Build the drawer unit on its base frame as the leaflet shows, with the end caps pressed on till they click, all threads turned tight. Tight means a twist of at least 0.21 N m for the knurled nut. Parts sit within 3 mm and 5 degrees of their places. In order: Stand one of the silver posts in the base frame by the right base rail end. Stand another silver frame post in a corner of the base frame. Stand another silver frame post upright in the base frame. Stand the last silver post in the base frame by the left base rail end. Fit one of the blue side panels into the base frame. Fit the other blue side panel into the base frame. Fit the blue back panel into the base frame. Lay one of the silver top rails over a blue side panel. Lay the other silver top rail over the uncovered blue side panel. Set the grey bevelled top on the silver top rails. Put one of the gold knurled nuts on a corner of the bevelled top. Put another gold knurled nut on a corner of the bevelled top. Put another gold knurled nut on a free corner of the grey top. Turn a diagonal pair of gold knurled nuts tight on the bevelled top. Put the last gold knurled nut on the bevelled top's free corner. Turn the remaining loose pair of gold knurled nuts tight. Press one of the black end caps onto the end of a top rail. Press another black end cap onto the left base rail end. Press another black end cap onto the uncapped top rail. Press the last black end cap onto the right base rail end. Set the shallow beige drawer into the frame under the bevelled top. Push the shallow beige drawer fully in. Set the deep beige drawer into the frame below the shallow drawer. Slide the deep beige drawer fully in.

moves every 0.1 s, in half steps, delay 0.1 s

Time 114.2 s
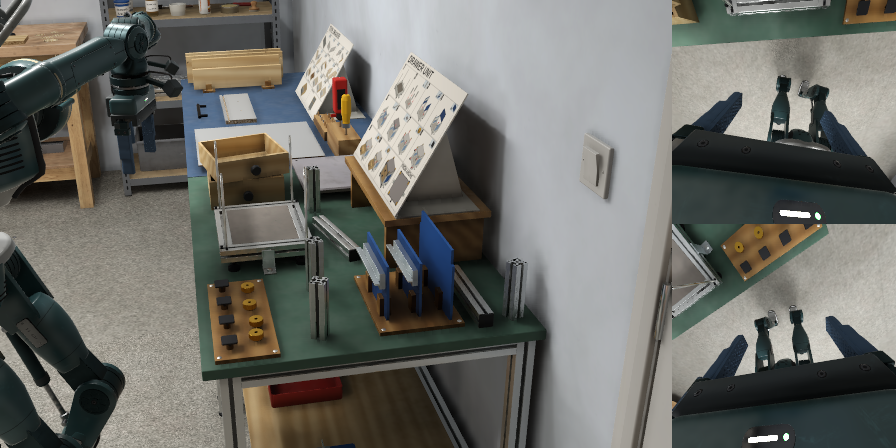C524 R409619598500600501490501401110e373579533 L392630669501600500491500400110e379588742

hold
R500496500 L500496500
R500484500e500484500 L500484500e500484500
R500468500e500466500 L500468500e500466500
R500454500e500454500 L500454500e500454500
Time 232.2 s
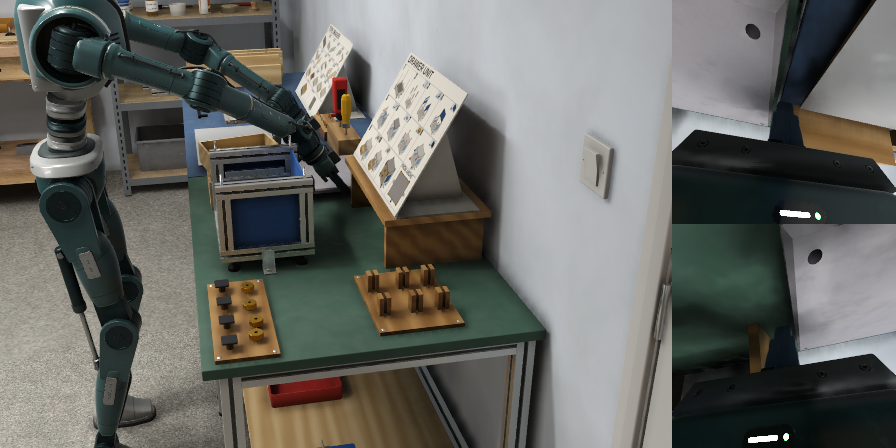C524 R505696750558579517479495598000e424614699 L490698822560580508484502599000e395617839

hold
R500500504 L503498495
R498500511 L502498489
R496500514 L502500485
R496500514 L504500486
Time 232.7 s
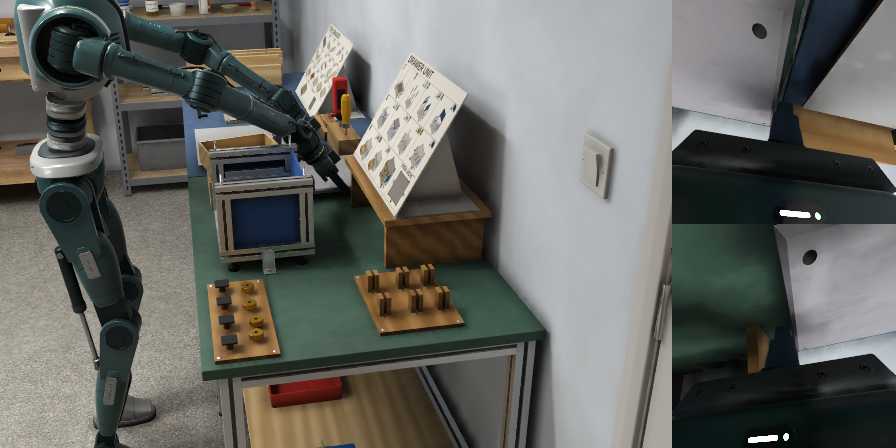C524 R505696751558579517479495598000e424614700 L490698821560580508484502599000e395617839

R497500517 L503500483
R495500523 L504500479
R495502527 L505500473
R494498529 L505498470496502500500
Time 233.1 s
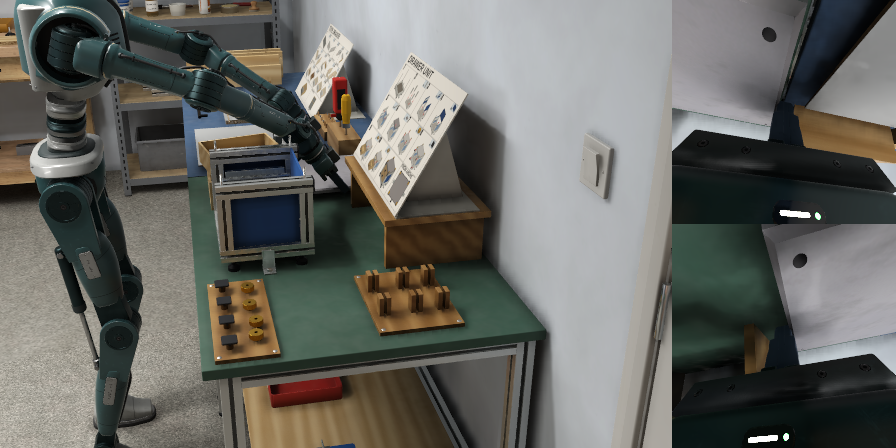C524 R505696752559580515480496598000e424614702 L490698820559580510483500599000e396617837

R491484532 L504484464
R490468534 L504466464
R491454537 L505454463
R489456536 L503458462
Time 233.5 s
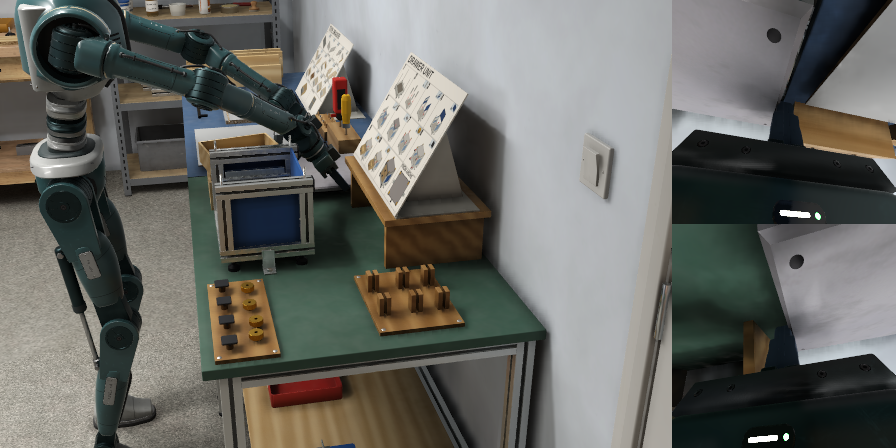C524 R505694752559580513481498598000e424613701 L491695820559580512481499598000e396616838

R488470537 L503472462
hold
hold
R489494536
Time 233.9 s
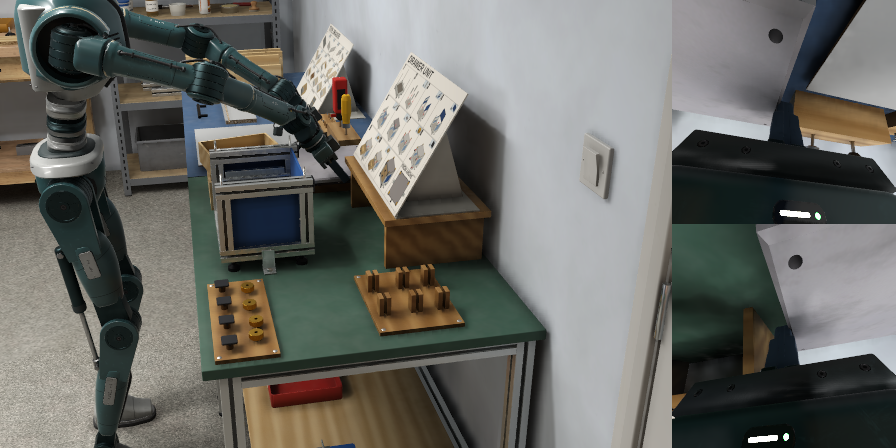C524 R505688753559580512482499598000e425609699 L491690820559580513481498598000e397613840

R487492536 L501490461
R478478538 L494478465
R469460542 L484460469
R464434546 L480436471
R465416544 L479418470
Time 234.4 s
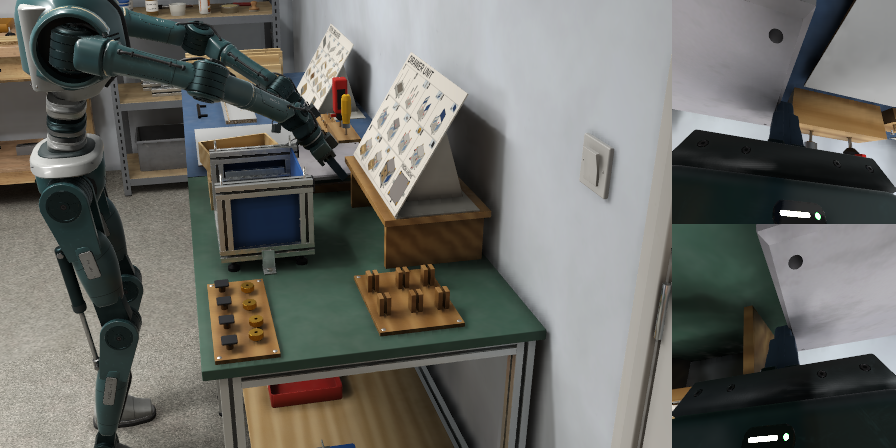C524 R503685753559580512482499598000e426607697 L489687821559580513481498598000e396610844

R468406532 L482406458
R465406518e502440456 L479406444
R455410505e496438446 L469410429
R446418496 L457420421
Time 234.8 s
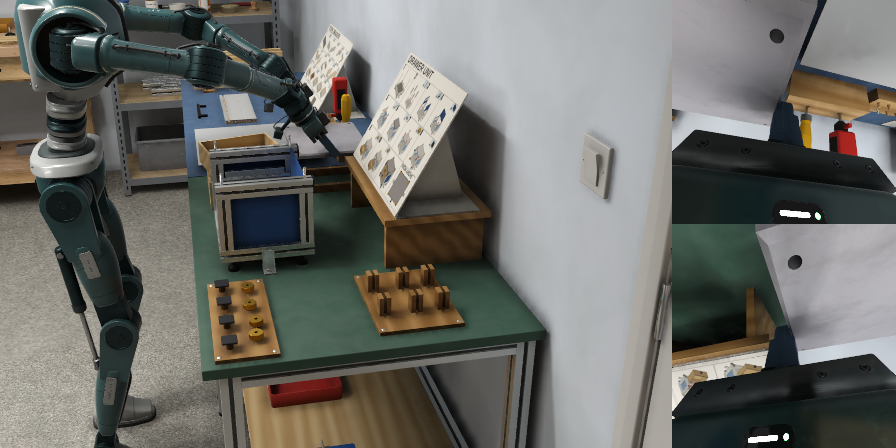C524 R498669753559580512482499598000e427596689 L485670820559580513480498598000e393601853

R435426490 L449426416
R433430486509492501500 L446432414
R433430486 L445432411
R433430486 L445432411e503464499
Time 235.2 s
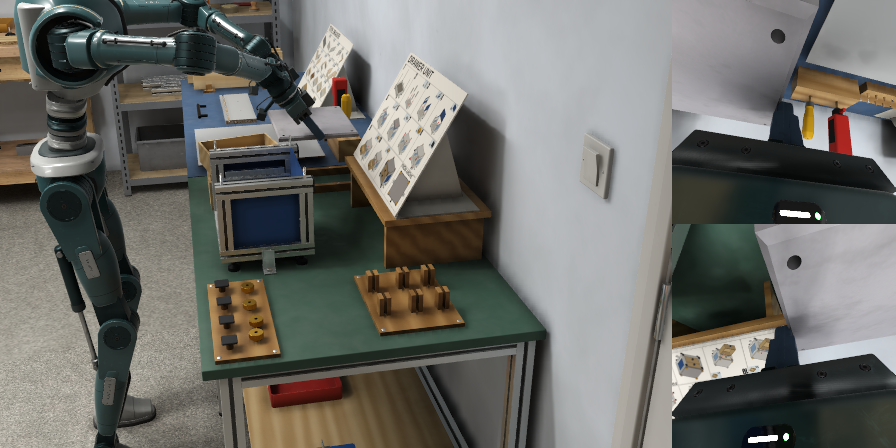C524 R488655744559580511482499598000e423586674 L475656812559580514480498598000e392593856

R433430486 L445430411e504462493
R434432485 L446434409
R434450473 L445452399
R436470462 L447470389489508495500
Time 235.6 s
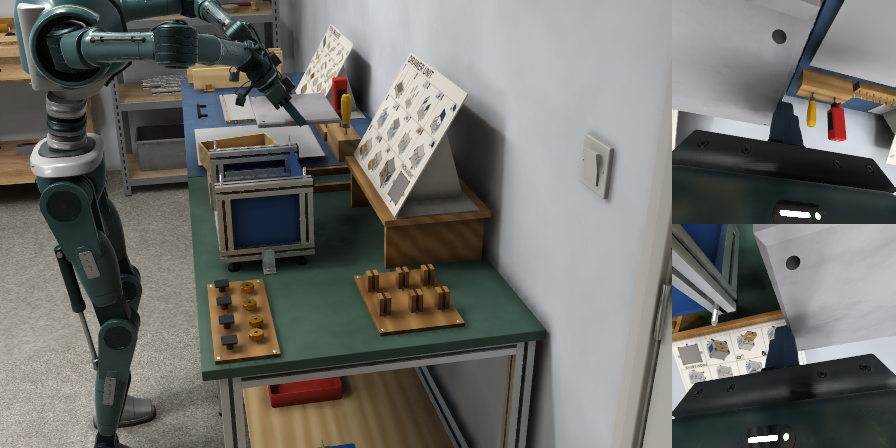C524 R477642734560580511482500598000e416580661 L464644801559580514480498598000e392585856

R437484453509490501500 L446486379
R440488453 L448488380
R440492457 L450490384
R444492465 L453492390
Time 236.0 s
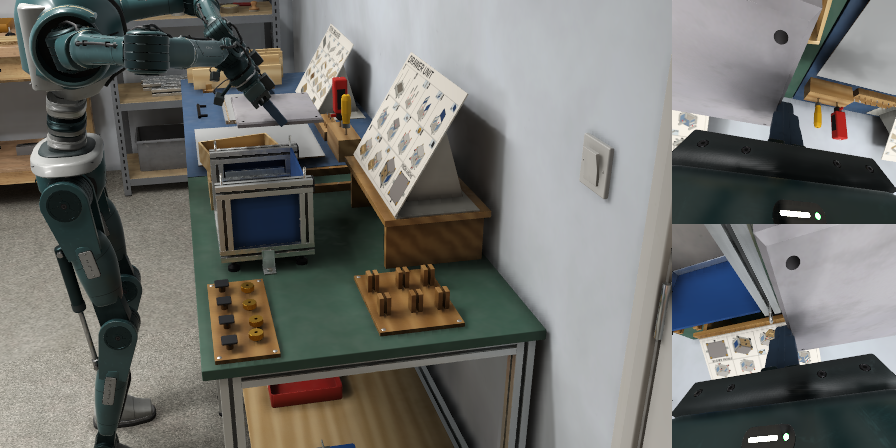C524 R466639718560579511482500598000e403581645 L453640785559579514479499598000e397584848

R453492477 L463494406
R464494496 L474492422
R476496516 L487492442
hold
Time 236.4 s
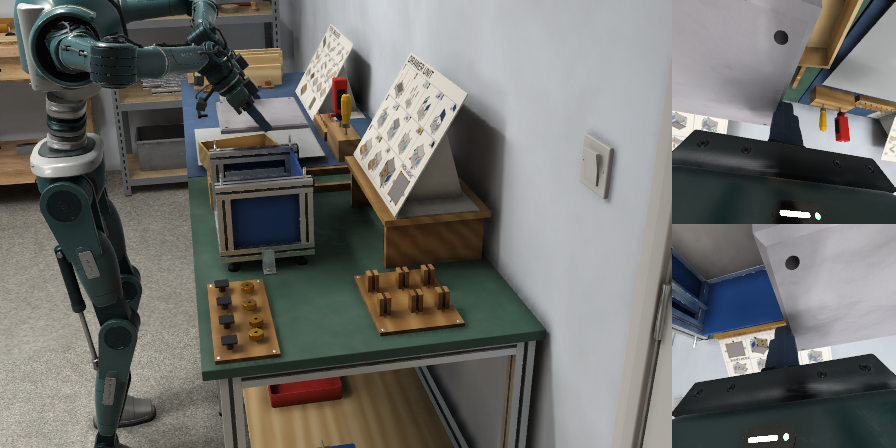C524 R459638706560579510482501598000e391584635 L446640773559579514479498598000e401584839

hold
hold
hold
B500497500
B499492500
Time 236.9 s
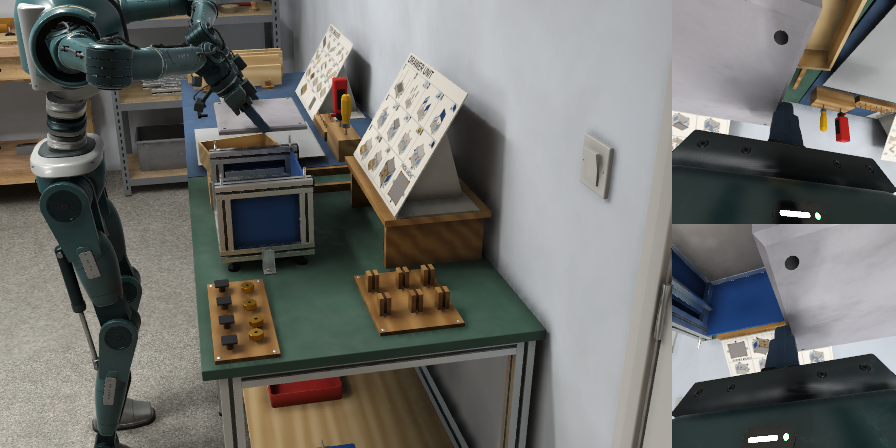C524 R458638705560579510482501598000e390584634 L445640772559579514479498598000e401584838

B498486500
B498481500
B498477500
B497472499
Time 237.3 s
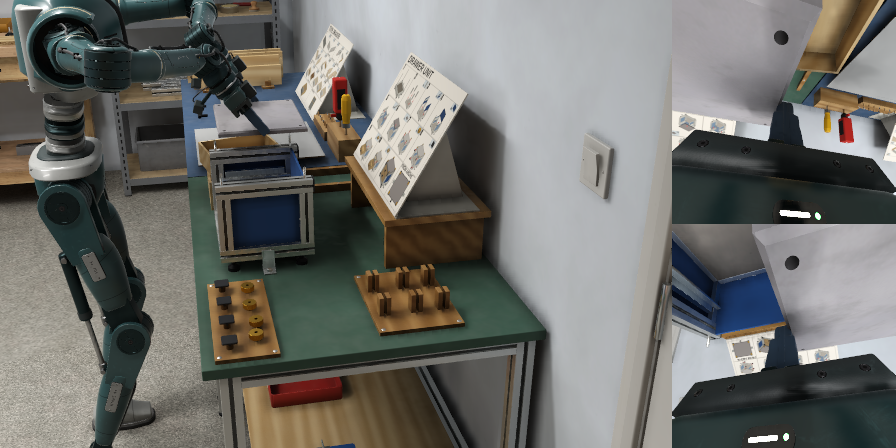C524 R459638699560579510482501598000e390584629 L446640766559579514479499598000e402584833

B496469499
B496466500
R488494535 B496464500
B496462500
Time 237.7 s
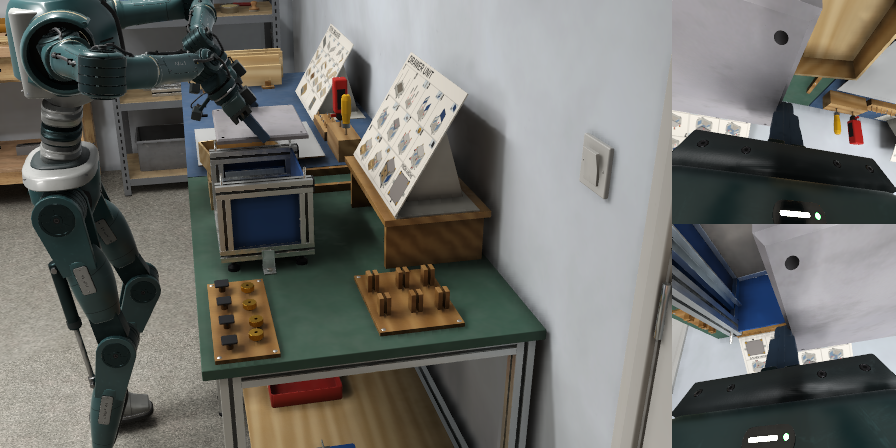C524 R460638685560579510482501598000e391584616 L447640752559579514479499598000e403584820

B496461499
B496462499
B496463499
B496465500
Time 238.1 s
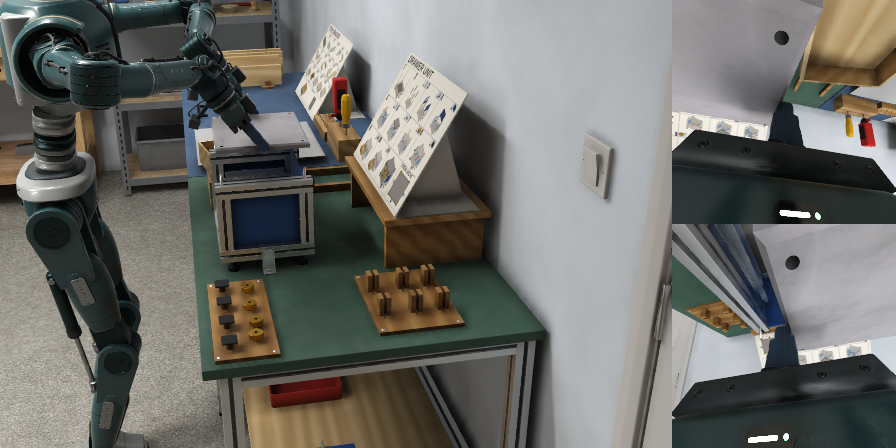C524 R461638669560579510483501598000e392584600 L448640736559579514479498598000e404584804

B496468500
B496471500
B497475500
B498479500
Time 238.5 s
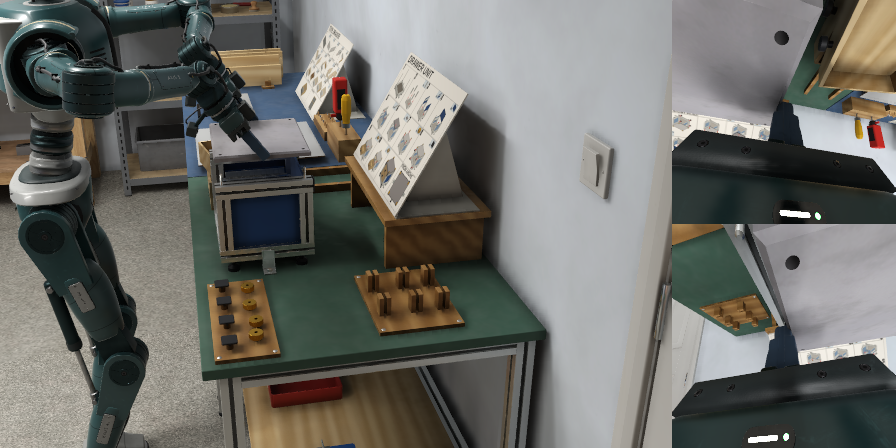C524 R462638656560579510483501598000e393584587 L449640723559579514479498598000e405584790

B499484500
B499489500
hold
hold
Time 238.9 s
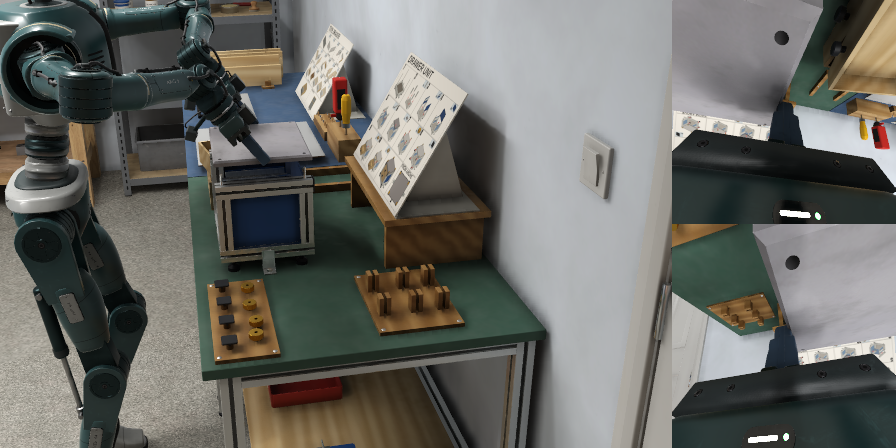C524 R463638649560579510483501598000e394584579 L450640716559579514479498598000e406584783

hold
hold
hold
hold
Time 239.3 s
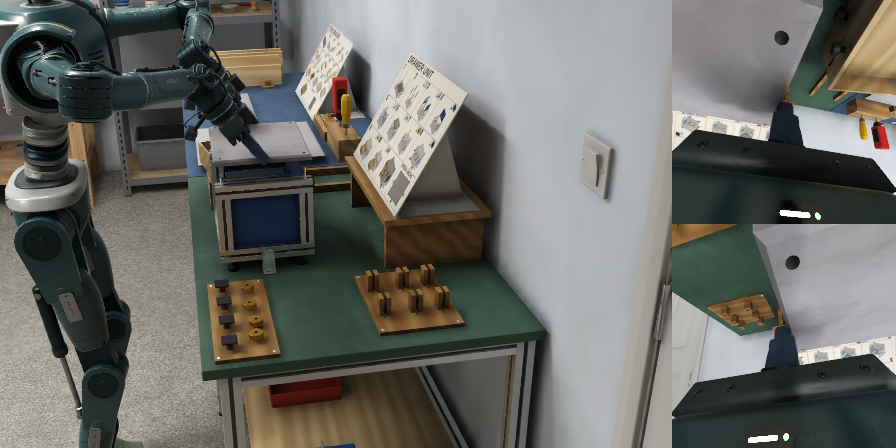C524 R462638650560579510483501598000e394584579 L450640717559579514479499598000e406584783

hold
R488504537 L497502463488508497500
R488512537512488500500 L496508462
R488516537 L495512464488508497500
